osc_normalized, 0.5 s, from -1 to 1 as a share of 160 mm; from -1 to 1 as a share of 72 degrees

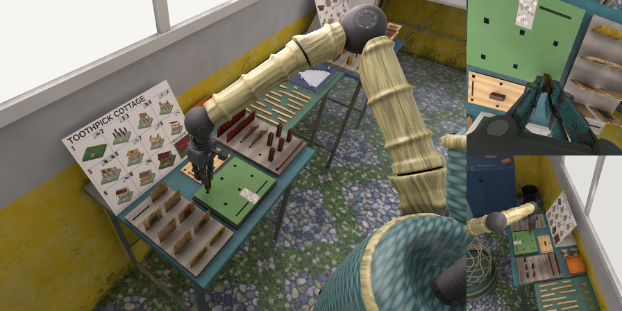R 687 -56 111, 0 -1 -100, -10 100 -1, 15. Camera 193 370 890, 45 -52 -72, -74 -68 3

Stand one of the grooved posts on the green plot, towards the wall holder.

[0.001, 0.003, -0.017, 0.000, 0.000, 0.000, 1.00]
